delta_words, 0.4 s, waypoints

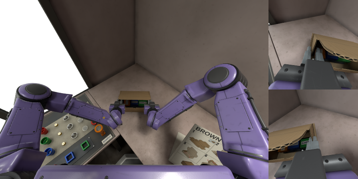R 112 627 375, 2 51 86, 100 1 -3, 2. L -106 628 378, 1 52 85, 100 -1 0, 18. Base. Head 0 52. Camera 734, 0 79 62, 100 0 0

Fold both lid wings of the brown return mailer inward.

R down 1 near 1 tipaway 0 close 2 L left 1 up 9 near 15 tipaway 0 B500500500
